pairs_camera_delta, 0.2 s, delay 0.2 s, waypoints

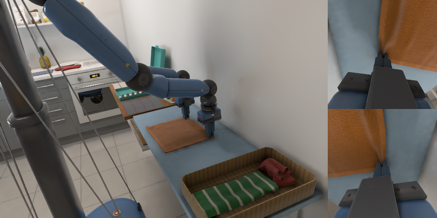R 213 116 992, 12 91 40, 91 -26 32, 5. L 123 41 1188, 12 91 40, -91 26 -31, 5. Base. Camera 540, -11 -91 -40

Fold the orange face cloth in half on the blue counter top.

R: position x=-4 y=+5 z=-1 rotation rx=-0.1 ry=-0.2 rz=+0.9 grip=+1 | L: position x=-5 y=+5 z=+1 rotation rx=+0.0 ry=-0.3 rz=+0.6 grip=+1 | base forward=+0 left=+1 turn_left=+0.0
